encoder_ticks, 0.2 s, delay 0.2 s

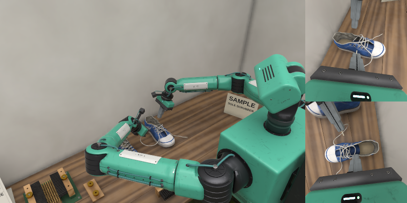R joints 80 20 -88 69 -88 67 -42, 723 -26 132, 8 35 -93, 100 -2 7, 0. L joints 85 37 -109 85 -55 29 -65, 690 86 112, 21 -70 -68, -98 -12 -18, 1. Torso joints 640. Base. Camera -200 650 1073, 67 -46 -59, -58 -81 -3
2957,2273,1046,2835,1047,2809,1565,0,3017,2470,813,3012,1427,2381,1305,1,640,0,0,2048

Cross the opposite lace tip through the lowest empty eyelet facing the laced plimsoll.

2932,2207,1049,2716,1076,2830,1499,0,3014,2418,791,2970,1403,2353,1337,0,640,0,0,2048
